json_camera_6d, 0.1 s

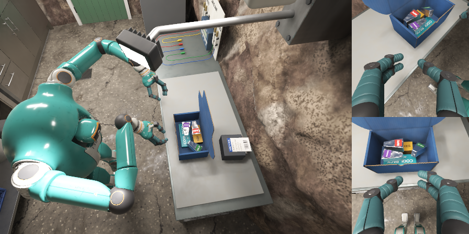R -64 95 936, 67 31 68, 12 85 -51, 30, tips 0 -24 145, 12 23 147, -12 23 146. L -82 -121 1053, 53 73 43, -65 67 -36, 29, tips 0 24 146, 12 -22 146, -12 -22 146. Base. Camera 1005, -3 -51 -86
{"right": {"position": [-0.064, 0.095, 0.936], "rotation": [0.735, -0.423, -0.531, 0.119, 0.851, -0.512], "gripper": 0.030, "thumb": [0.000, -0.024, 0.145], "index": [0.012, 0.023, 0.147], "middle": [-0.012, 0.023, 0.146]}, "left": {"position": [-0.082, -0.121, 1.053], "rotation": [0.550, 0.090, -0.830, -0.648, 0.674, -0.356], "gripper": 0.029, "thumb": [0.000, 0.024, 0.146], "index": [0.012, -0.022, 0.146], "middle": [-0.012, -0.022, 0.146]}, "base": [0.000, 0.000, 0.000]}

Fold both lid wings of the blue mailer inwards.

{"right": {"position": [-0.028, 0.110, 0.916], "rotation": [0.708, -0.503, -0.495, 0.248, 0.834, -0.493], "gripper": 0.030, "thumb": [0.000, -0.025, 0.145], "index": [0.012, 0.023, 0.146], "middle": [-0.012, 0.022, 0.146]}, "left": {"position": [-0.055, -0.128, 1.050], "rotation": [0.523, 0.086, -0.848, -0.674, 0.651, -0.350], "gripper": 0.030, "thumb": [0.000, 0.025, 0.145], "index": [0.012, -0.023, 0.146], "middle": [-0.012, -0.023, 0.146]}, "base": [0.000, 0.000, 0.000]}
